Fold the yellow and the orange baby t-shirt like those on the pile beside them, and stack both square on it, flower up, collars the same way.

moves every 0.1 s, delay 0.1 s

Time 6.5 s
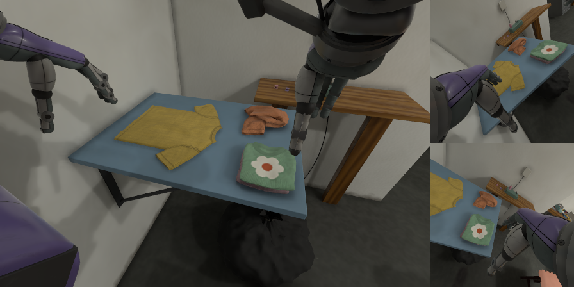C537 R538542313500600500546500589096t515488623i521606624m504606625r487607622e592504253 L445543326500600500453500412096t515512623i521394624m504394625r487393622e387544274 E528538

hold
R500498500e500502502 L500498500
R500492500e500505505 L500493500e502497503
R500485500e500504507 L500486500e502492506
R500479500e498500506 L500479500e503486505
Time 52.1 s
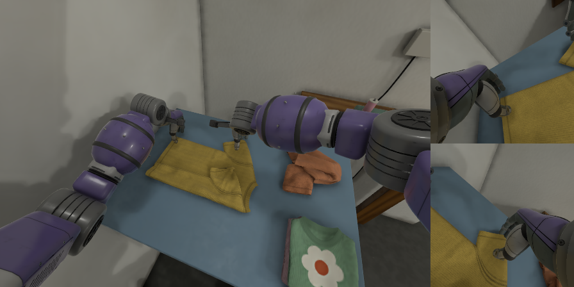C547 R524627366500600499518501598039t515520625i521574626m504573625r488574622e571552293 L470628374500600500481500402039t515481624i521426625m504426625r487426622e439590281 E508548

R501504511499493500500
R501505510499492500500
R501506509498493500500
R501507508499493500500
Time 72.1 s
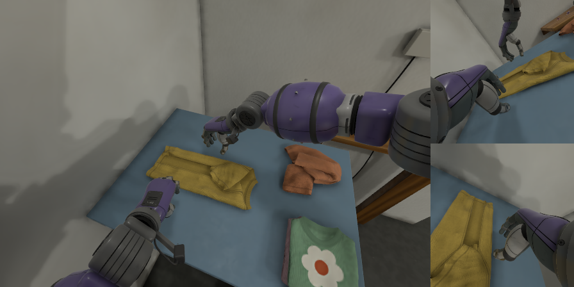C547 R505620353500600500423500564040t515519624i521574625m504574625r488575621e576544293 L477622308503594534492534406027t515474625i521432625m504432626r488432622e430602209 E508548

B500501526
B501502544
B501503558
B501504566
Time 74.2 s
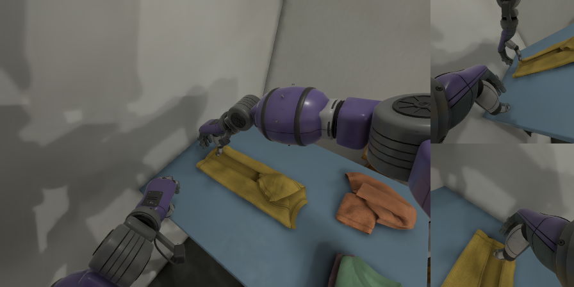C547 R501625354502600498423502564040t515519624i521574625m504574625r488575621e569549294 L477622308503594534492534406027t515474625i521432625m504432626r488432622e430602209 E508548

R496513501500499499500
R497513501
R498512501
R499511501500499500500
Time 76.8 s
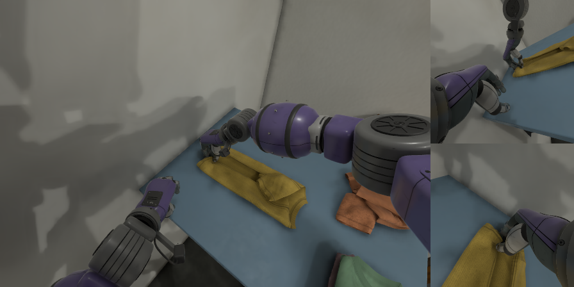C547 R502634353502600498421503562003t515536624i521556626m504552625r487553622e568554293 L477622308503594534492534406027t515474625i521432625m504432626r488432622e430602209 E508548

R501502499t500504500m500495500r500495500
Rt500505500i500494499r500496500
Rt500501500i500493499
Rt500503499i500495499m500498499
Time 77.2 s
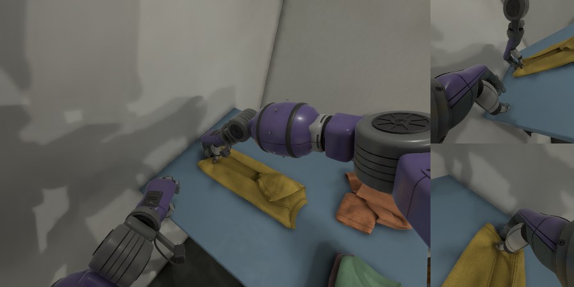C547 R502634353502600498421503562000t516537625i521553626m504549626r487548622e568554293 L477622308503594534492534406027t515474625i521432625m504432626r488432622e430602209 E508548

Rt501520493i499488495m501493497
Rt504536483i498480490m501489494
Rt506546473i497473485m502486492
hold
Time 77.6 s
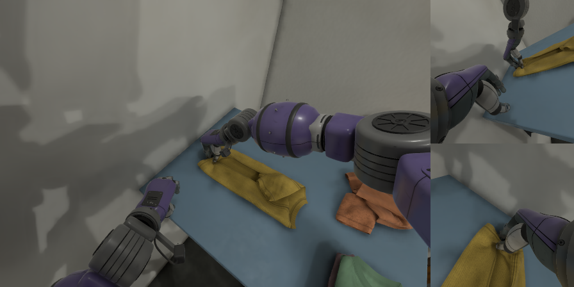C547 R502634353503600498421503562000t516537625i521552626m506548626r487547622e568554293 L477622308503594534492534406027t515474625i521432625m504432626r488432622e430602209 E508548

hold
R502498498m501487492
R504494497501500501500
R505489497
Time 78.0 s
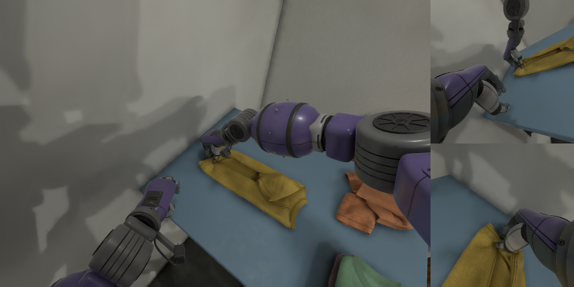C547 R502634352503600498421503562000t516539624i521552626m504545625r487547622e570553293 L477622308503594534492534406027t515474625i521432625m504432626r488432622e430602209 E508548

R505486496501500501500
R506484495501500501500
R508483494501500502500
R509482493501500503500
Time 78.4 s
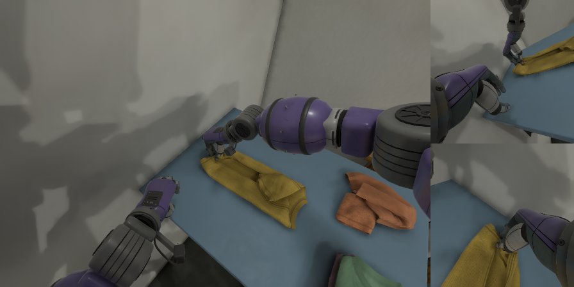C547 R505628350501600500421501562000t516539624i521552626m504545625r487547622e576548292 L477622308503594534492534406027t515474625i521432625m504432626r488432622e430602209 E508548

R510481492502500503500
R512481490503500503500e523485493
R514481490503500503500
R515481489502500504500
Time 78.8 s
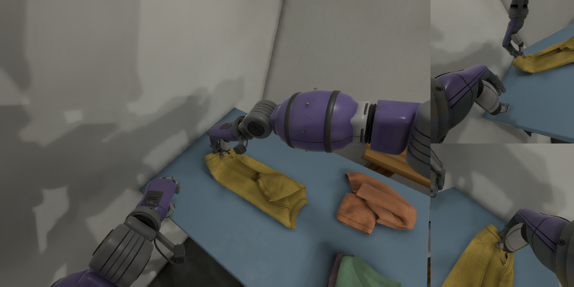C547 R509620347496600504422495562000t516539624i521552626m504545625r487547622e586543289 L477622308503594534492534406027t515474625i521432625m504432626r488432622e430602209 E508548

R516483488502500504500
R517483487502500504500
R517484486503500504500
R519484486503500504500
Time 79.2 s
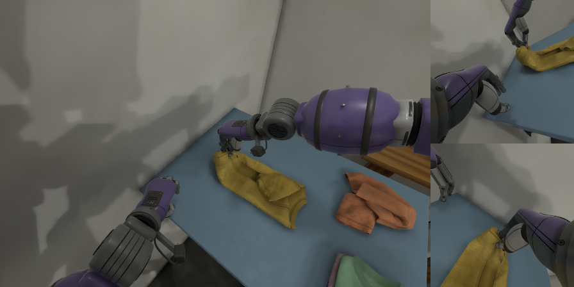C547 R516613342491599507422488562000t516539624i521552626m504545625r487547622e597540283 L477623308503594534492534406027t515474625i521432625m504432626r488432622e430602209 E508548

R519486486503499504500
R519487486503499504500
R519490485503500504500
R519494485502500503500e521495480
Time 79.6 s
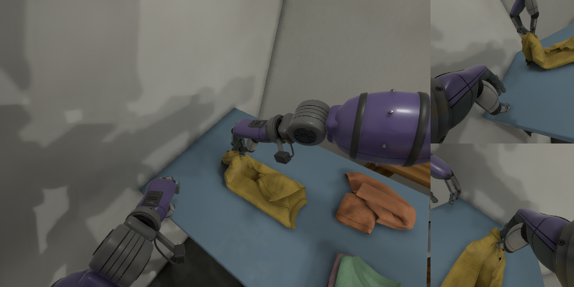C547 R523607336485598512423481560000t516539624i521552626m504545625r487547622e608539274 L477623308503594534492534406027t515474625i521432625m504432626r488432622e430602209 E508548

R518498486502500503500e518496481
R517499488502500503500
R516500488502500503500
R515501488502500503500
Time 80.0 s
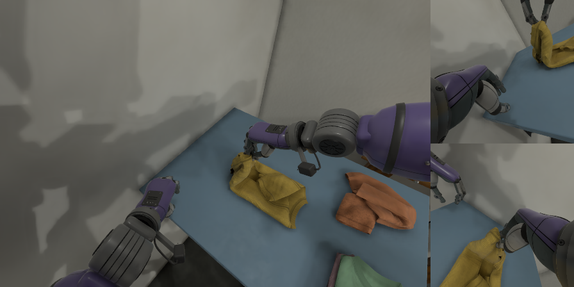C547 R531605331481597515424475560000t516539624i521552626m504545625r487547622e615538266 L477622308503594534492534406027t515474625i521432625m504432626r488432622e430602209 E508548

R513500490
R512500491501500502500
R510500493
R506501495
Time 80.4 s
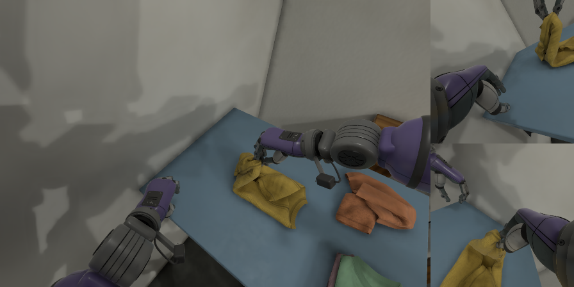C547 R536605327477596517425471559000t516539624i521552626m504545625r487547622e619537261 L477622308503594534492534406027t515474625i521432625m504432626r488432622e430602209 E508548

hold
R499500500500500500500
R500500500
R500500500
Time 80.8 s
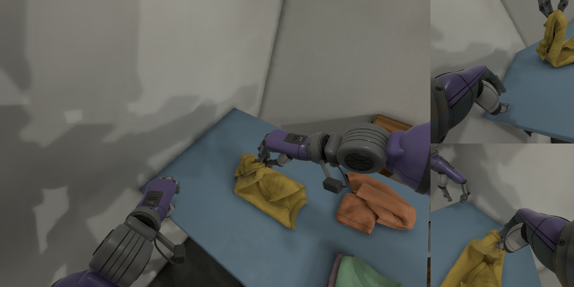C547 R537605326477596518425471559000t516539624i521552626m504545625r487547622e619537260 L477622308503594534492534406027t515474625i521432625m504432626r488432622e430602209 E508548

hold
hold
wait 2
R504501497501500501500
R508501494
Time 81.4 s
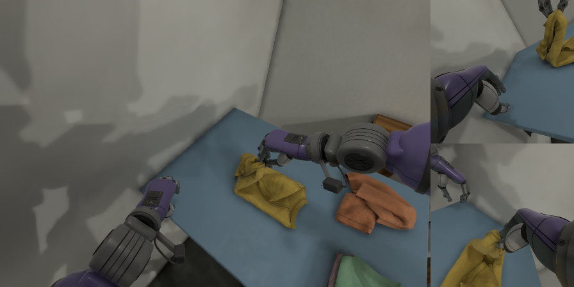C547 R538605326477596518425471559000t516539624i521552626m504545625r487547622e619537259 L477622308503594534492534406027t515474625i521432625m504432626r488432622e430602209 E508548

R511502491501500502500
R512503490502500502500
R513505489502500502500
R515506488501500502500e508500484
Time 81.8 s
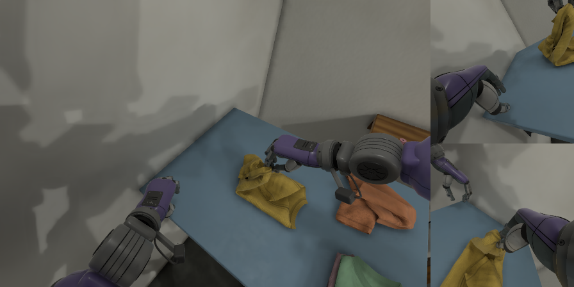C547 R542607322474594520426467558000t516539624i521552626m504545625r487547622e622537254 L477622308503594534492534406027t515474625i521432625m504432626r488432622e430602209 E508548

R516507488502500503500
R516509487502500503500
R516509487502499503500
R517511486502499503500
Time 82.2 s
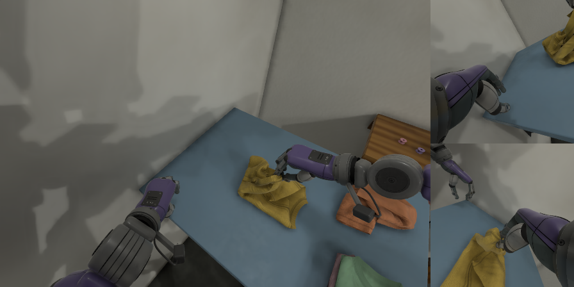C547 R549610317470593523427463558000t516539624i521552626m504545625r487547622e626542244 L477622308503594534492534406027t515474625i521432625m504432626r488432622e430602209 E508548

R517513487503500503500
R516515488503500503500
R515517488503500503500
R513518489503500503500
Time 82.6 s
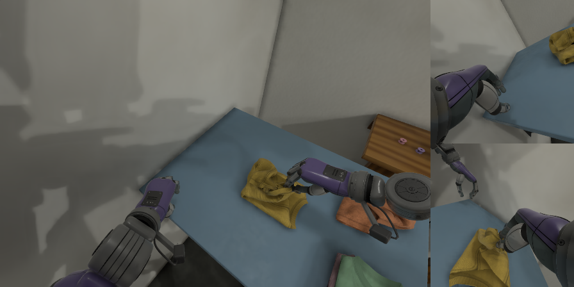C547 R555615312466590526429457556000t516539624i521552626m504545625r487547622e627551232 L477622308503594534492534406027t515474625i521432625m504432626r488432622e430602209 E508548

R512518491503500503500
R509516492503500503500
R508515493502500503500e495518485
R507515494502500502500e494518487
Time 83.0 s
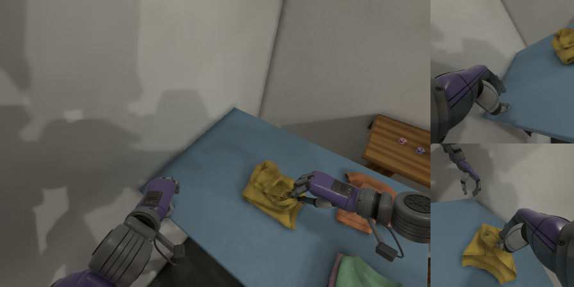C547 R559622309462588529431452554000t516539624i521552626m504545625r487547622e626558225 L477622308503594534492534406027t515474625i521432625m504432626r488432622e430602209 E508548

R505514495501500502500e495515490
R504511497501500501500e496512493
R502506498501500501500e497507496
R501502499
